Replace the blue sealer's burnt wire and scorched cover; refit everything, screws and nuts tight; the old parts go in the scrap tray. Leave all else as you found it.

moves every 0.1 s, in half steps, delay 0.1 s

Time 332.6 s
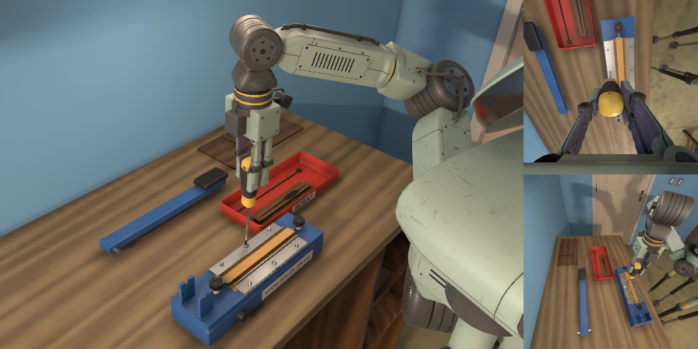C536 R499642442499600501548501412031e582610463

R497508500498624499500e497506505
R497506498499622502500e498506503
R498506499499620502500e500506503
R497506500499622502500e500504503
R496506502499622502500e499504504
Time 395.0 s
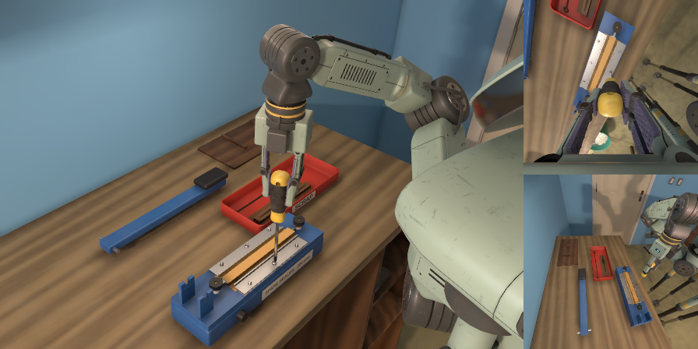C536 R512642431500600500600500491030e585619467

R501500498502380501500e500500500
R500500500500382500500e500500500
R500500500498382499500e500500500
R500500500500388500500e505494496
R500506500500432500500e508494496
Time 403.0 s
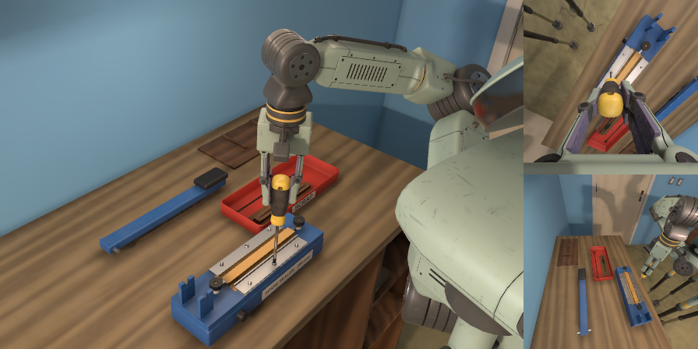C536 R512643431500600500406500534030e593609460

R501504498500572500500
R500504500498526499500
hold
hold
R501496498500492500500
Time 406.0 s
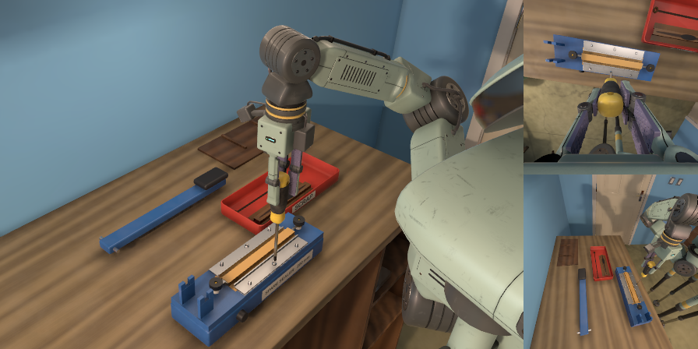C536 R512643431500600500546500589030e585620468

R499510502500546500500e526476484
R500506500500594500500e537456472
R500504500500618500500
R500504500500620500500e521468478
R500504500498622499500e510486490
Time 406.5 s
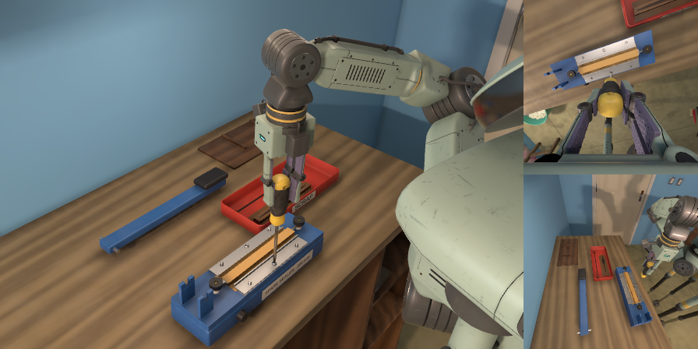C536 R512644431499600500596501530030e592611462

R500504500498620499500e500500500
R500504500498622499500e500500500
R500504500498622499500e499502502
R500504500498618499500e501500498
R500504500498618499500e499502502
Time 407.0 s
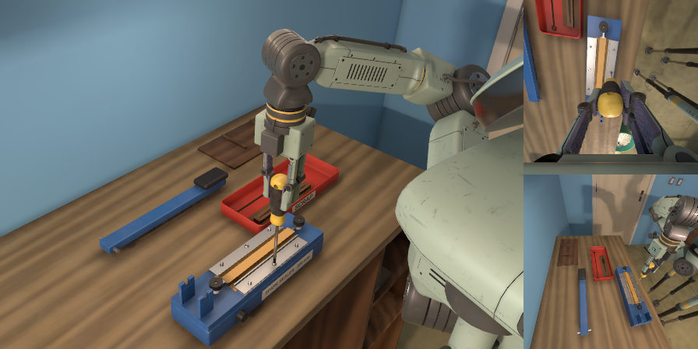C536 R512644431499600500569501428030e593611461

R500504500498624499500e500500500
R501504498498620499500e499502502
R503504500500620500500e503500500
R503504500498620499500e500504503
R501504498498622499500e495510507
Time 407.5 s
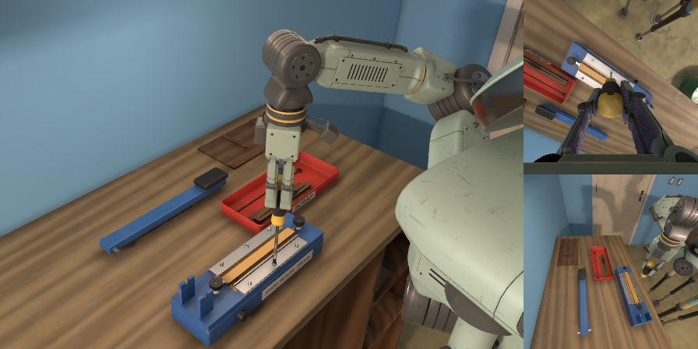C536 R512644431499600501464500407030e593610461

R501504498498618499500e499504502
R501504498498620499500e499502502
R501504498498622499500e502500501
R501504498498620499500e499502502
R501504498498622499500e500500500
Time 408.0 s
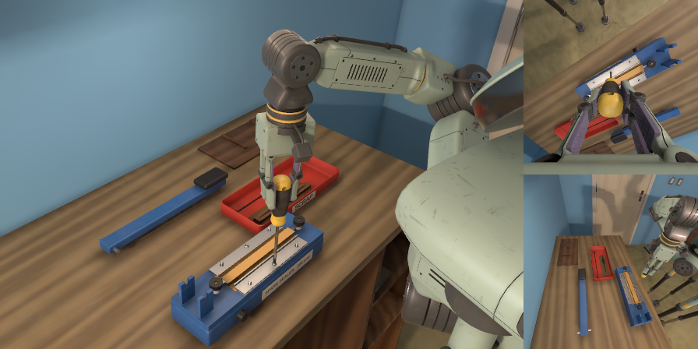C536 R512644431500600501400500491030e593610461

R501504498498620499500e509490491
R500504500498610499500e514480483
R500504500500572500500
R500504497500526500500
hold
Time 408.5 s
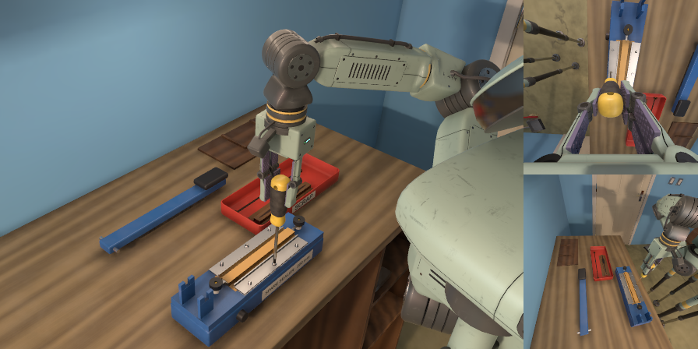C536 R512644431500600501422500562030e595606458

R500504500
R500502500
R500496500498492499500
R500490500498476499500
R500490500500440500500
R500494500500402500500
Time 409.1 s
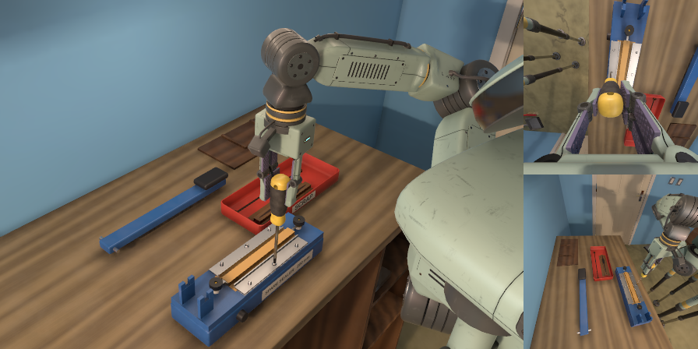C536 R512642431500600500414500551030e592610461

R500500500500386500500
R499500502500382500500e470542528
R500500500500382500500e490512507
R500498500501382498500e501496498
R500500500500380500500e500500500
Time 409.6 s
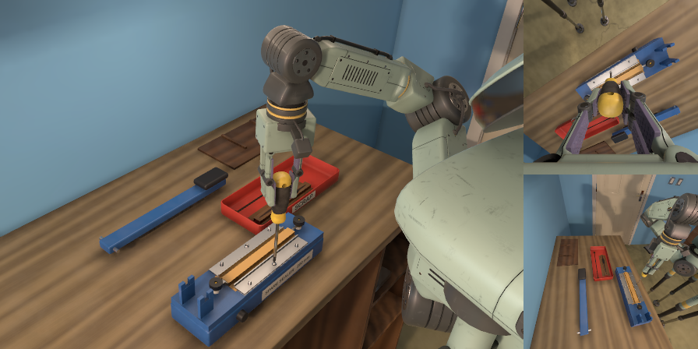C536 R512642431500600500414500449030e585619467

R499500502500384500500e501498498
R500500500500384500500e499502502
R500500500500384500500e501498498
R498500499500382500500e500500500
R498500499500380500500e501496498
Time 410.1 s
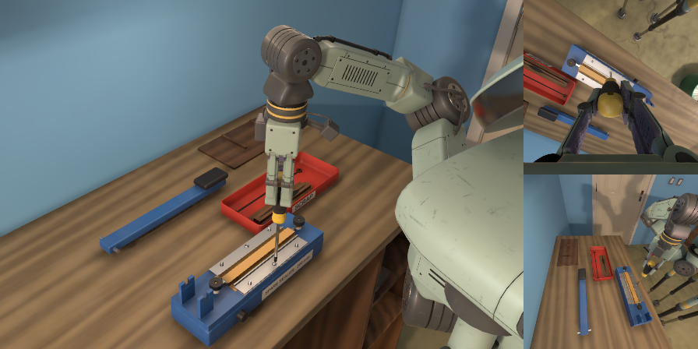C536 R512642431500600500505500400030e585619467

R500500500500382500500e499500502
R500500500500382500500e495504504
R500500500500382500500e496504502
R498500499502382501500e498500499
R500498500500384500500e501498498
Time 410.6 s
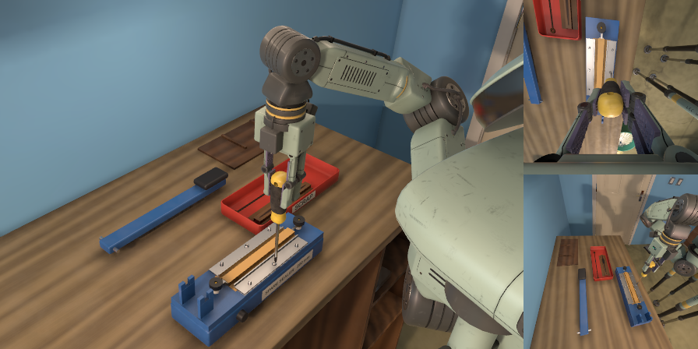C536 R512642431500600500592500460030e585620468

R500498500500382500500e500498500
R500500500500384500500e501498498
R501500498500382500500e500500500
R501500498500382500500e500500500
R500500500500390500500e503498500
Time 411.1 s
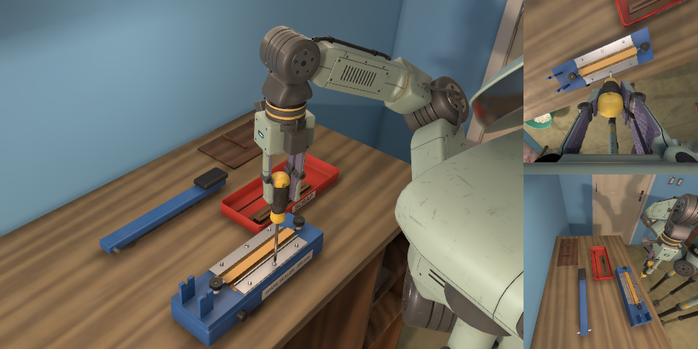C536 R512642431500600500577500564030e585620468

R500508500500432500500e503502500
R500512500500484500500e507502500
R500510500500546500500e526476484
R500506500500594500500e537458472
R500504500500616500500
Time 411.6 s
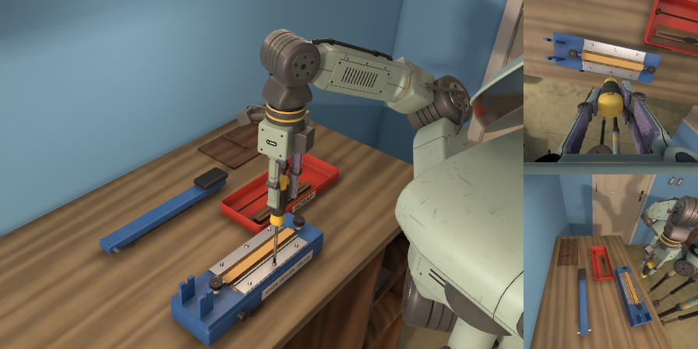C536 R512644431500600500566500575031e589615464

R500504500500618500500e521470478
R500504500500622500500e509488491
R499504502498622499500e500498500
R499504502498622499500e501498498
R500504500500622500500e499502502
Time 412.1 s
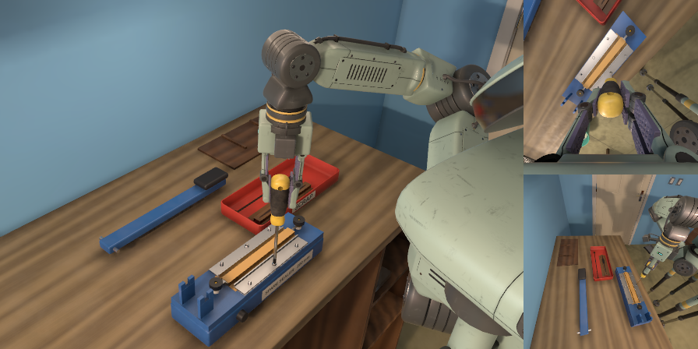C536 R512644431500600500597500475030e593611461

R501504498500622500500e495508507
R502504501498620499500e499504502
R502504501498622499500e499504502
R501504498498620499500e500500500
R501504498498622499500e499500502
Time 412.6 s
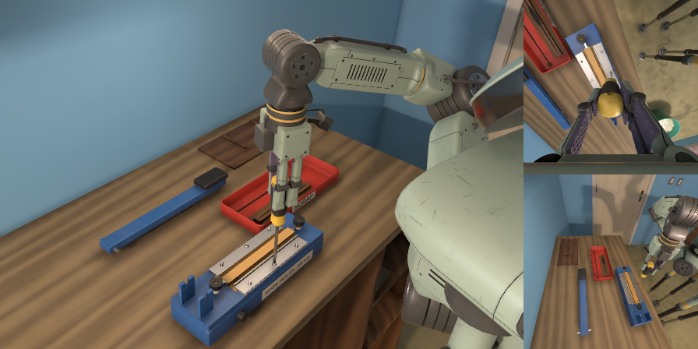C536 R512644431499600500521500402030e593611461

R501504498498622499500e501498498
R501504498498622499500e499502502
R501504498498622499500e500500500
R501504498498620499500e499502502
R501504498498620499500e503500500
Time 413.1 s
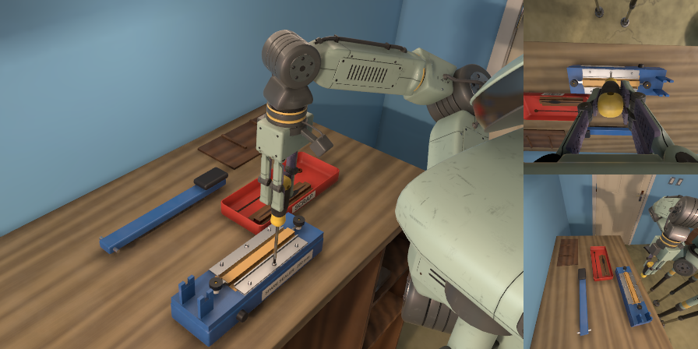C536 R512644431500600501420500439030e593610461

R501504498497622500500e500504503
R501504498497622500500e495510507
R501504498498622499500e503496495
R498504499498612499500e514476480
R501504498500572500500
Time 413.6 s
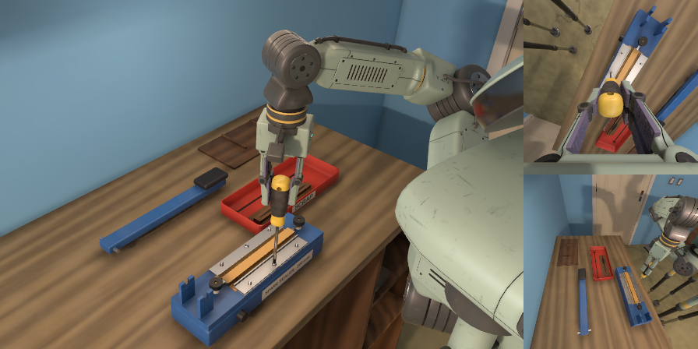C536 R512644431500600501411500545030e594608459

R501504498500526500500
hold
hold
R500496500498492499500
R500490500498478499500
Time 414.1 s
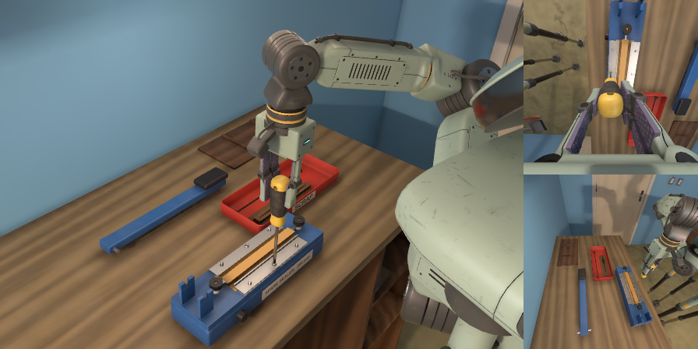C536 R512644431500600501421500562030e595607458

R500490500500442500500
R500494500500410500500
R500500500500394500500
R500500500500392500500e467544528
R500500500500390500500e487514508
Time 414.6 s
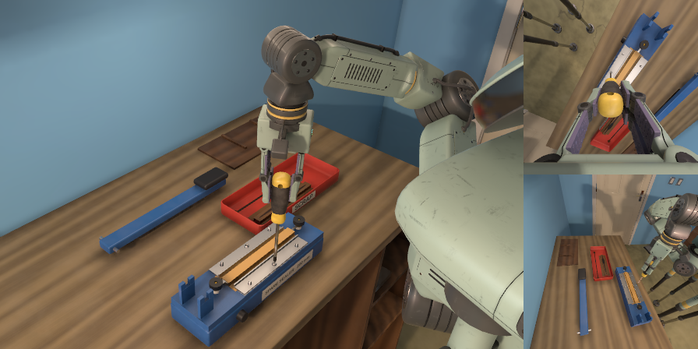C536 R512642431500600500400500496030e586619467

R500500500501390498500e495504504
R499500502501390498500e496502502
R499500502500392500500e501498498
R500500500500392500500e505494496
R500500500500392500500e499502502
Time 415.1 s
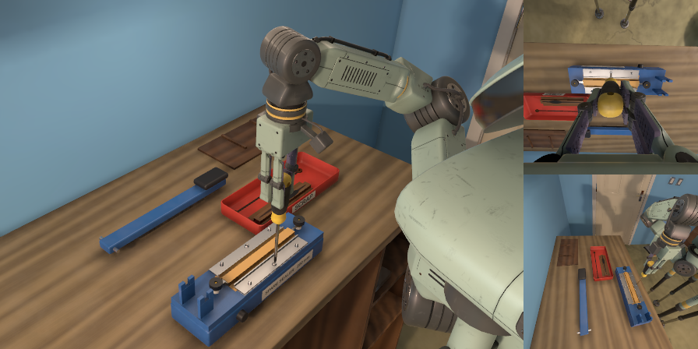C536 R512642431500600500451500413030e586619467

R500500500500390500500e496504502
R498500499500392500500e500500500
R498498499500392500500e502494497
R500498500500390500500e499502502
R500500500500390500500e498504503
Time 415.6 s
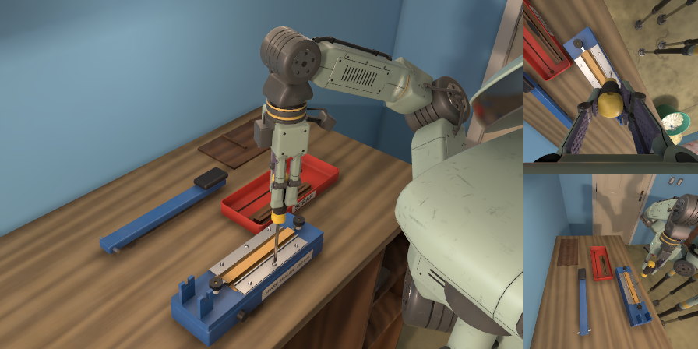C536 R512642431500600500549500413030e585620468

R500502500500396500500e504496498
R500508500500436500500e507496497
R500512500500476500500e506502499
R500508500
hold
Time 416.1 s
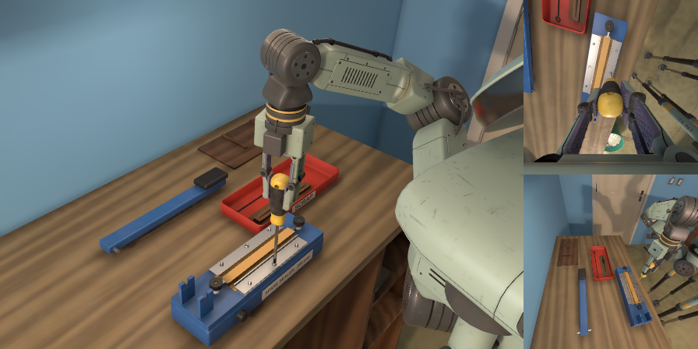C536 R512644431499600500589501455030e586620467

hold
R500506500500526500500
R500506500498554499500
R500504500498564499500e527462475
R500504500500564500500
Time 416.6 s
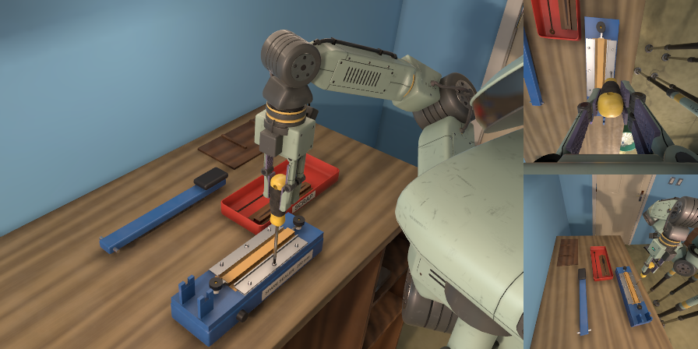C536 R512644431499600500571500430030e590615464

R501504498500564500500e517476483
R500504500498564499500e507488490
R500504500498566499500e502496497
R500504500498566499500e499502502
R501504498500566500500e495508507
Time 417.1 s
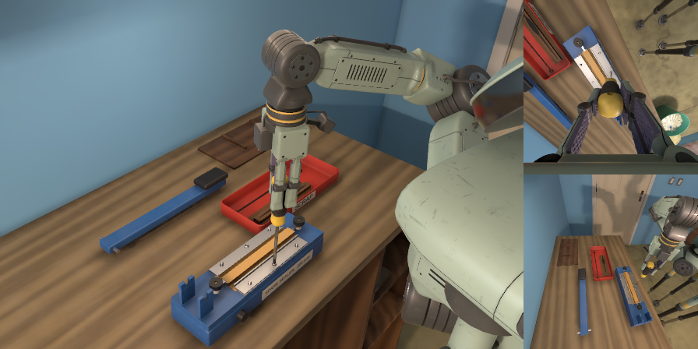C536 R512644431499600500520500402030e592611461

R501504498498564499500e499502502
R500504500498564499500e499502502
R500504500498566499500e502496497
R501504498498566499500e500502500
R503504500498564499500e499506504
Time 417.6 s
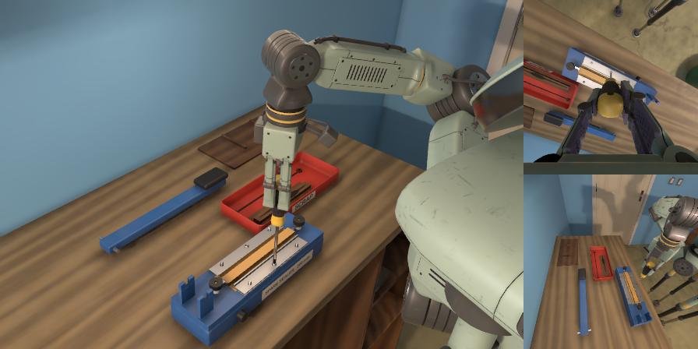C536 R512644431500600501461501408030e592611461

R501504498498548499500e494510508
R500504500498534499500
R500504500498526499500
R500504500498526499500
R501504498498526499500e501498498
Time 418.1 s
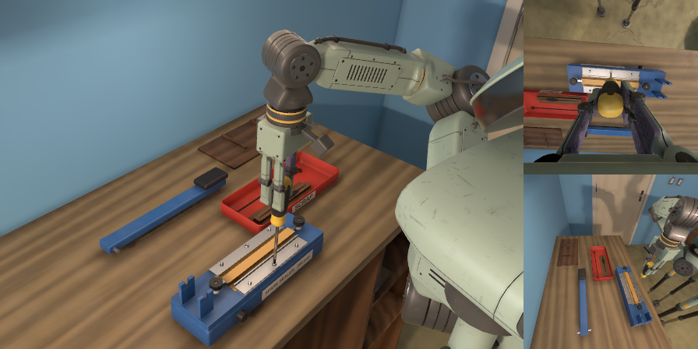C536 R512644431500600501436500423030e593610461

R501504498498526499500e497508505
R500500500500492500500e501498498
hold
R500500500500494500500
hold
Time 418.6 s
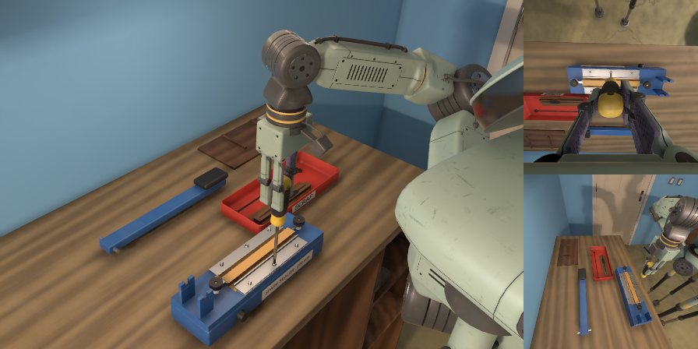C536 R512644431499600501435500424030e593610461

hold
R500500500498494499500
R500498500498490499500
R500484500498492499500
R505474503498490499500
R522478521500472500500
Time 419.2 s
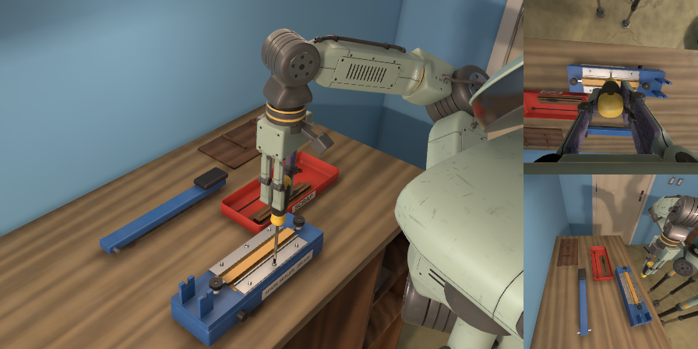C536 R512642431500600500439500420030e592611462

R541490542500450500500
R559498562500430500500e543558519
R566502572501416498500e568538497
R572500574501412498500e583514476
R574500575501408498500e591502462
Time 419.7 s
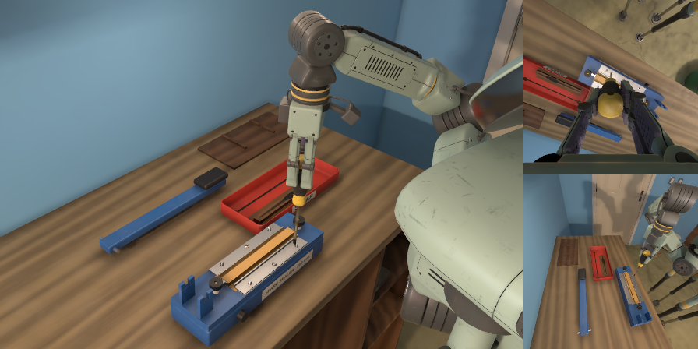C536 R526640445500600500493500400030e605622463

R576500579501408498500e586496456
R578502580502410497500e579492451
R580508584506424492500e569486448
R584516589512438487500e561482445
R584526589521462478500e550472440
